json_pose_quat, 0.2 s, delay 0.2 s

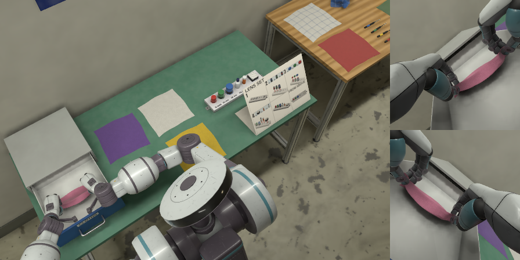R 675 273 83, 30 0 -95, 94 16 30, 0, tips 23 50 151, 29 70 153, 6 69 153. L 677 454 84, 29 0 -96, -94 17 -29, 0, tips 23 -50 151, 30 -70 153, 6 -69 153. Base. Camera -260 201 1742, 46 -27 -85, -57 -82 -5
{"right": {"position": [0.675, 0.273, 0.083], "rotation": [0.115, 0.641, 0.752, 0.100], "gripper": 0.000, "thumb": [0.023, 0.050, 0.151], "index": [0.029, 0.070, 0.153], "middle": [0.006, 0.069, 0.153]}, "left": {"position": [0.677, 0.454, 0.084], "rotation": [0.113, -0.638, 0.756, -0.097], "gripper": 0.000, "thumb": [0.023, -0.050, 0.151], "index": [0.030, -0.070, 0.153], "middle": [0.006, -0.069, 0.153]}, "base": [0.000, 0.000, 0.000]}

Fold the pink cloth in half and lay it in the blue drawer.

{"right": {"position": [0.671, 0.272, 0.083], "rotation": [0.112, 0.642, 0.753, 0.096], "thumb": [0.024, 0.068, 0.144], "index": [0.029, 0.057, 0.148], "middle": [0.006, 0.064, 0.151]}, "left": {"position": [0.672, 0.454, 0.084], "rotation": [0.112, -0.638, 0.756, -0.097], "thumb": [0.024, -0.068, 0.144], "index": [0.029, -0.056, 0.148], "middle": [0.007, -0.064, 0.151]}}
